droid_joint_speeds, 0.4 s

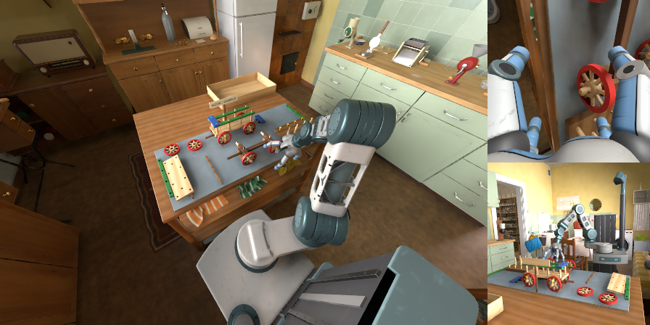R joints 119 -65 20 122 -20 16 11, 313 -415 845, 46 -8 -88, 49 -81 33, 160, tips 0 -90 158, 90 0 158, 0 90 158, -89 0 157. Torso joints 529. Base. Camera -2 114 1495, 47 -40 -79, -65 -76 0

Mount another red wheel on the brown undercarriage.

[-0.11, -0.29, -0.46, -0.18, 0.09, 0.53, 0.51, 0.10, 0.000, 0.025, -0.001, -0.023, 0.000, -0.001, 0.000, -0.023, -0.001, 0.026, 0.000, -0.002, -0.001, 0.000, 0.000, 0.000]
